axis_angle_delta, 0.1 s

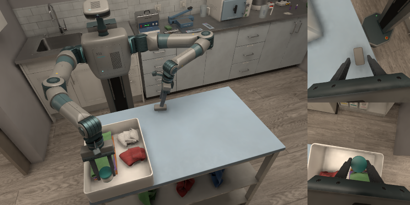R 863 -117 961, 24 0 -97, 0 -100 0, 55. L 414 272 912, -6 -23 -97, -96 26 0, 67. Base. Camera 1361 31 1761, -74 15 -66, 26 96 -7

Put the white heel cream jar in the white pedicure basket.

right position: 0.0 0.0 -1.2; gripper: 5.3
left position: -0.1 -0.2 -0.8
base: 0.0 0.0 0.0
